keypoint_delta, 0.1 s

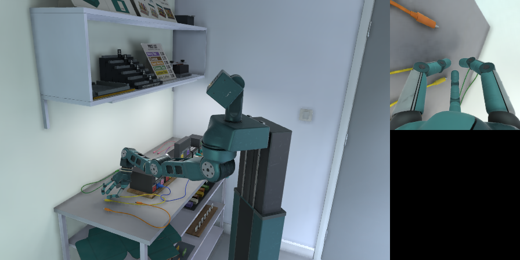R -436 783 1326, -68 73 -7, -65 -56 51, 20, tips 0 -18 152, 16 9 152, -16 9 152. Base. Camera 1671, 1 30 95, 100 -4 0

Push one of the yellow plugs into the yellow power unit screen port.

R501504503491496501494493516t500500500i500500500m500500500
